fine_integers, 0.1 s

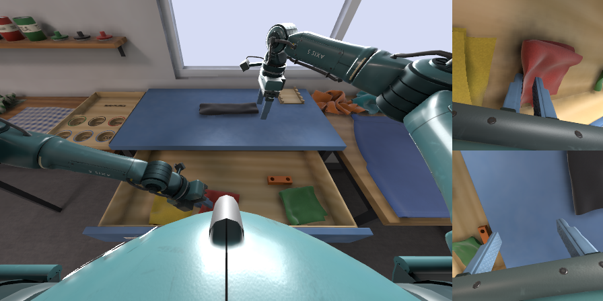R 585 -129 900, 0 7 -100, 100 0 0, 85. L 303 67 707, -1 -50 -87, -1 -87 50, 17. Base. Head 0 49. Camera 107 0 1211, 66 0 -75, 0 -100 0
58538,-12858,89975,-21838,-21885,-797,8506,30293,6709,70749,26220,-146,-137,1697,0,0,0,16,8511

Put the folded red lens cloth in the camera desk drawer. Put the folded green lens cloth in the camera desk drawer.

58534,-12855,89960,-21838,-21887,-799,8506,30300,6366,70902,26215,-151,-131,2099,-2,0,0,23,8513
